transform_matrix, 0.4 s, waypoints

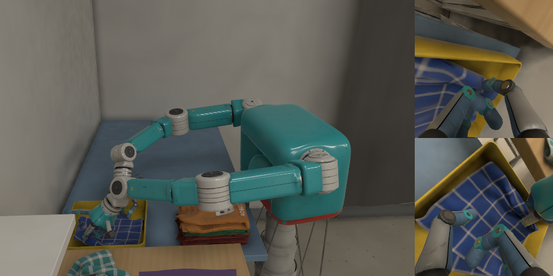R 609 18 62, 10 61 -79, 99 -10 5, 33, tips 0 -23 123, -17 0 79, 0 23 123, -98 0 106. L 715 95 49, 58 -9 -81, 46 85 24, 0, tips 0 5 121, -17 0 79, 0 -9 123, -98 0 106. Base. Camera 607 1088 786, -24 -89 -38, -97 24 4
right matrix: 0.043 0.994 0.100 0.609 0.786 -0.095 0.610 0.018 0.616 0.052 -0.786 0.062; gripper: 0.033; thumb: 0.000 -0.023 0.123; index: -0.017 0.000 0.079; middle: 0.000 0.023 0.123; ring: -0.098 0.000 0.106
left matrix: -0.668 0.463 0.583 0.715 0.512 0.854 -0.092 0.095 -0.540 0.237 -0.807 0.049; gripper: 0.000; thumb: 0.000 0.005 0.121; index: -0.017 0.000 0.079; middle: 0.000 -0.009 0.123; ring: -0.098 0.000 0.106
base: 0.000 0.000 0.000

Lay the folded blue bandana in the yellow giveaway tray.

right matrix: 0.045 0.994 0.100 0.600 0.783 -0.097 0.615 0.024 0.621 0.051 -0.782 0.061; index: -0.017 0.000 0.080; ring: -0.098 0.000 0.107
left matrix: -0.668 0.462 0.583 0.715 0.512 0.854 -0.092 0.095 -0.540 0.237 -0.807 0.049; thumb: 0.000 0.000 0.118; middle: 0.000 -0.001 0.119
